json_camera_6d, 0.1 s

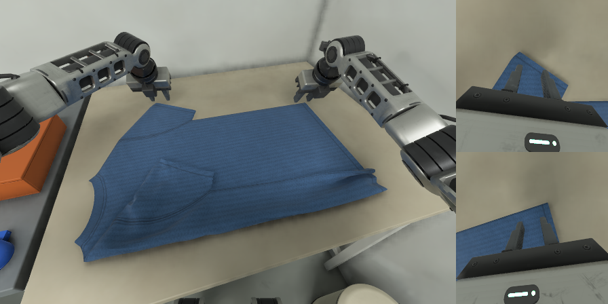R 247 -178 650, -8 23 97, 99 -11 11, 34. L -226 -183 655, -4 23 97, 100 -7 5, 39. Base. Head 0 48. Camera 857, 0 -67 -74
{"right": {"position": [0.247, -0.178, 0.650], "rotation": [-0.134, -0.968, 0.214, 0.988, -0.113, 0.107], "gripper": 0.034}, "left": {"position": [-0.226, -0.183, 0.655], "rotation": [-0.077, -0.971, 0.229, 0.996, -0.066, 0.053], "gripper": 0.039}, "base": [0.000, 0.000, 0.000], "head": [0.000, 0.839]}

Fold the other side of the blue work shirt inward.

{"right": {"position": [0.254, -0.181, 0.681], "rotation": [-0.137, -0.969, 0.207, 0.987, -0.117, 0.108], "gripper": 0.034}, "left": {"position": [-0.237, -0.180, 0.680], "rotation": [-0.077, -0.971, 0.225, 0.996, -0.066, 0.054], "gripper": 0.039}, "base": [0.000, 0.000, 0.000], "head": [-0.001, 0.838]}
